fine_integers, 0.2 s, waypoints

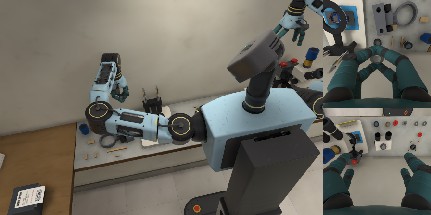R 381 -303 1291, 0 0 -100, 0 100 0, 101, tips 18 -59 131, 19 59 131, -19 59 131, -19 -59 131. L 466 441 1076, 0 1 -100, 0 100 1, 0, tips 20 2 130, 19 -4 130, -19 -3 130, -19 3 130. Base. Camera -395 339 1875, 68 -7 -73, -19 -98 -8
38119,-30285,129080,-5,-31378,26,10148,1835,-5910,13116,1857,5859,13122,-1857,5872,13129,-1857,-5855,13127,46557,44122,107594,52,-31410,-117,0,1956,201,13010,1857,-399,13046,-1857,-337,12952,-1857,286,12982,0,0,0

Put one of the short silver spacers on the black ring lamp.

38114,-30278,129079,-4,-31376,19,10150,1838,-5974,13113,1857,5841,13110,-1857,5875,13101,-1857,-5851,13200,49168,37848,110120,31,-31409,15,0,1864,-256,12795,1857,550,12621,-1857,291,12672,-1857,-371,12668,6,19,1
